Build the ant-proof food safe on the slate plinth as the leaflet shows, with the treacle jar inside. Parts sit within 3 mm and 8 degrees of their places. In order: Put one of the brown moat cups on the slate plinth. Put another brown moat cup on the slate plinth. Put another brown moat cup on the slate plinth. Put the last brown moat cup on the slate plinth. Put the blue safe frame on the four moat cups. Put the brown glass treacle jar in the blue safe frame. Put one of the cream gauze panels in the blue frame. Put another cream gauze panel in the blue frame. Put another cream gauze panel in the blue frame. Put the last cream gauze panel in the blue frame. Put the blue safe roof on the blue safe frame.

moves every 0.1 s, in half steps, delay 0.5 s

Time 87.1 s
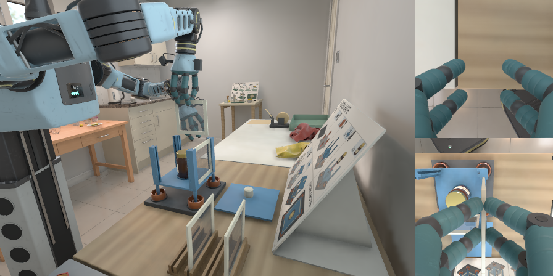C515 R480513419488599506540500591000t519493630i519507630m481507631r481492630e463477345 L486553467537592484458501409036t519526631i519474631m481474631r481526631e414506532

R498502498
hold
hold
hold
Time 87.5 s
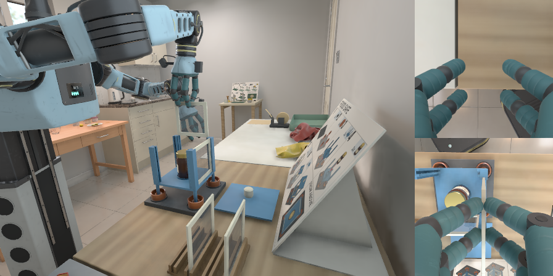C515 R480515419487599506540500592000t519493630i519507630m481507631r481492630e463477345 L486553468537592484458501409036t519526631i519474631m481474631r481526631e414506532

R496516498
R496536498
R496562498500500498500
R496578498
R496590498e499534492
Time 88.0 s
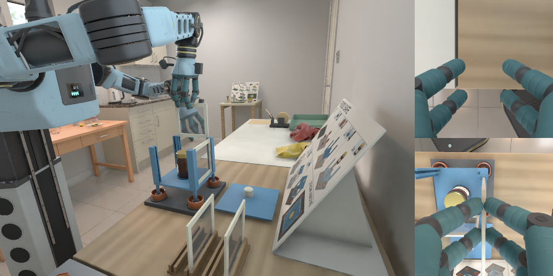C515 R480515419487599506540500592000t519493630i519507630m481507631r481492630e463478345 L486553468537592484458501409036t519526631i519474631m481474631r481526631e414506532

R496592498500500498500e500534498
R496582498
R496568498
R498548498
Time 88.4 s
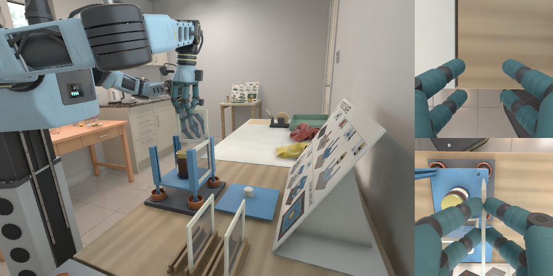C515 R480522419488599505540500592000t519493630i519507630m481507631r481492630e464480344 L486553468537592484458501409036t519526631i519474631m481474631r481526631e414506532

R498534498
R498518498
hold
hold
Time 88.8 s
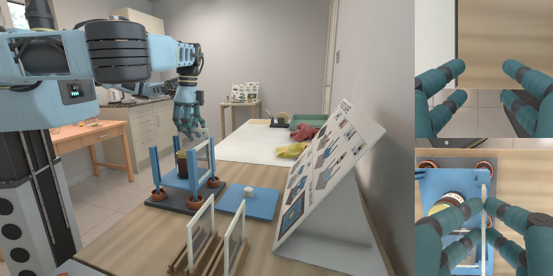C515 R480536419488599505540500592000t519493630i519507630m481507631r481492630e463486343 L486553468537592484458501409036t519526631i519474631m481474631r481526631e414506532

hold
hold
Rt500507497i500489494m500488494r500512494
R498498498t500499500i500499500m500501500r500499500
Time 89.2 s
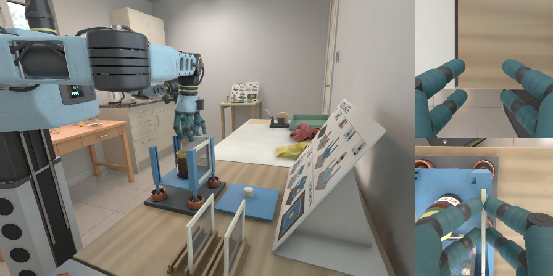C515 R480542419489599505540500592000t519493630i519507630m481507631r481492630e463489343 L486553468537592484458501409036t519526631i519474631m481474631r481526631e414506532

Rt500498500i500502500m500502500r500498500
R498496498500502500500t500496500i500504500m500504500r500496500
R500484494t500493500i500508500m500509500r500493500
R501470488500506500500t500492500i500508500m500509500r500493500
R508462471500516500500t500495501i500505501m500506500
R515462451500526500500
R522468430500536500500
R527476416500544502500
